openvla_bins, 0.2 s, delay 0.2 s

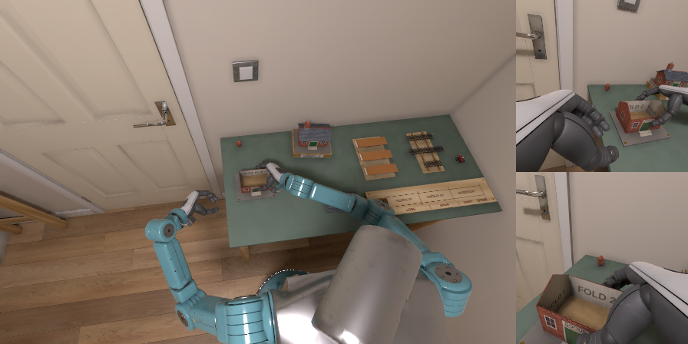R 6 30 1066, -61 39 69, -14 -91 39, 74, tips 16 5 123, 21 95 126, 5 94 125. L -158 117 942, 72 21 66, 20 85 -49, 25, tips 15 -27 124, 21 -67 125, 4 -66 125. Base. Camera 1026, 2 -43 -90

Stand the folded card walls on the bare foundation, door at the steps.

142 118 103 128 128 128 248 128 119 128 128 132 128 128 134 128 128 128 128 128 128 128 65 128 128 128 128 128 128 128 128 128 128 128 128
